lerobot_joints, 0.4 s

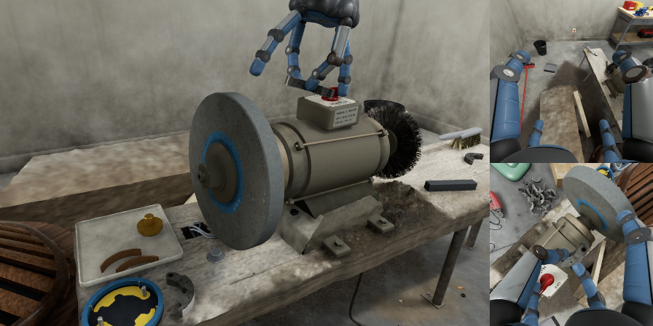R joints -103 -55 88 78 61 -96 -64, 533 -575 357, -25 10 -96, 38 92 -1, 16, tips 0 -20 178, 116 0 176, -1 16 177, -113 -5 178. L joints 81 31 -74 134 58 -75 128, 641 195 726, 66 -56 -50, -13 -74 66, 195, tips 0 110 179, 110 0 179, 0 -110 179, -110 0 179. Torso joints 416. Base. Camera -64 -854 494, 74 51 -44, 58 -81 2
{"right_j1.pos": -102.8, "right_j2.pos": -54.6, "right_j3.pos": 88.2, "right_j4.pos": 77.9, "right_j5.pos": 61.4, "right_j6.pos": -95.8, "right_j7.pos": -63.7, "right_grip.pos": 8, "right_thumb_x.pos": 0.0, "right_thumb_y.pos": -19.6, "right_thumb_z.pos": 178.4, "right_index_x.pos": 116.2, "right_index_y.pos": 0.1, "right_index_z.pos": 176.5, "right_middle_x.pos": -0.5, "right_middle_y.pos": 16.5, "right_middle_z.pos": 177.4, "right_ring_x.pos": -113.1, "right_ring_y.pos": -5.4, "right_ring_z.pos": 177.8, "left_j1.pos": 80.5, "left_j2.pos": 30.7, "left_j3.pos": -74.2, "left_j4.pos": 134.0, "left_j5.pos": 57.5, "left_j6.pos": -75.3, "left_j7.pos": 128.4, "left_grip.pos": 100, "left_thumb_x.pos": 0.0, "left_thumb_y.pos": 109.7, "left_thumb_z.pos": 178.9, "left_index_x.pos": 109.8, "left_index_y.pos": 0.0, "left_index_z.pos": 178.8, "left_middle_x.pos": 0.0, "left_middle_y.pos": -109.8, "left_middle_z.pos": 178.8, "left_ring_x.pos": -109.8, "left_ring_y.pos": 0.0, "left_ring_z.pos": 178.8, "t1.pos": 416.5, "forward.pos": 0.0, "left.pos": 0.0, "turn_left.pos": 0.0}

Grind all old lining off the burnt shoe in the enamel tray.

{"right_j1.pos": -103.4, "right_j2.pos": -53.8, "right_j3.pos": 87.8, "right_j4.pos": 80.4, "right_j5.pos": 61.2, "right_j6.pos": -96.2, "right_j7.pos": -61.2, "right_grip.pos": 1, "right_thumb_x.pos": 1.0, "right_thumb_y.pos": -2.6, "right_thumb_z.pos": 168.4, "right_index_x.pos": 115.9, "right_index_y.pos": 0.1, "right_index_z.pos": 176.6, "right_middle_x.pos": -1.3, "right_middle_y.pos": -5.5, "right_middle_z.pos": 163.5, "right_ring_x.pos": -115.5, "right_ring_y.pos": 0.0, "right_ring_z.pos": 176.9, "left_j1.pos": 80.6, "left_j2.pos": 30.7, "left_j3.pos": -74.2, "left_j4.pos": 134.0, "left_j5.pos": 57.6, "left_j6.pos": -75.3, "left_j7.pos": 128.3, "left_grip.pos": 100, "left_thumb_x.pos": 0.0, "left_thumb_y.pos": 109.7, "left_thumb_z.pos": 178.9, "left_index_x.pos": 109.8, "left_index_y.pos": 0.0, "left_index_z.pos": 178.8, "left_middle_x.pos": 0.0, "left_middle_y.pos": -109.8, "left_middle_z.pos": 178.8, "left_ring_x.pos": -109.8, "left_ring_y.pos": 0.0, "left_ring_z.pos": 178.8, "t1.pos": 416.5, "forward.pos": -0.1, "left.pos": 0.0, "turn_left.pos": 0.0}
